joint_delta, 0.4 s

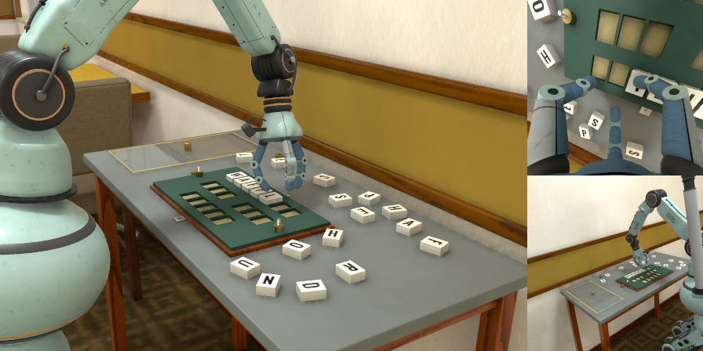R joints 9 31 106 -24 43 -50, 417 -148 61, -16 -28 -95, 48 82 -32, 60, tips 0 -38 147, 33 19 147, -32 19 147. Torso joints 240. Base. Camera -435 -941 498, 66 67 -34, 71 -71 0

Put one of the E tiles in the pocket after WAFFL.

R588588308615653626501t500500500i500500500m500500500 B500500500
